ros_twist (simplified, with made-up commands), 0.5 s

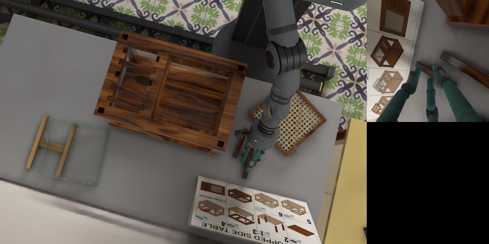R 629 48 24, 62 -1 -79, -41 -86 -31, 35. Base. Camera 735 -178 1350, -15 -4 -99, -27 96 0

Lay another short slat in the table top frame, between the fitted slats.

twist: {linear: {x: 0.001, y: 0.000, z: 0.000}, angular: {x: 0.00, y: 0.00, z: 0.00}}
gripper: {position: 0.000}
cmd_vel: {linear: {x: 0.000, y: 0.000}, angular: {z: 0.000}}
